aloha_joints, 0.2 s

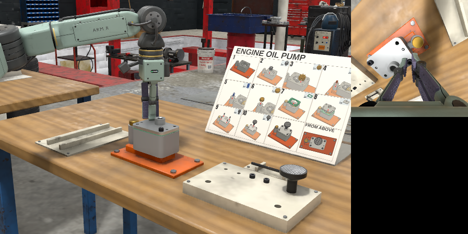R joints -71 100 82 80 -99 -99 0, 727 297 117, 0 -1 -100, 16 99 -1, 10. Torso joints 617. Base. Camera 334 -716 420, 40 87 -28, 91 -41 1
[-1.247, 1.738, 1.434, 1.396, -1.720, -1.732, -0.008, 0.08, 0.617, 0.000, 0.000, 0.000]

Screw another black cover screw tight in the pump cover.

[-1.244, 1.723, 1.418, 1.393, -1.702, -1.749, 0.515, 0.05, 0.618, 0.000, 0.000, 0.000]
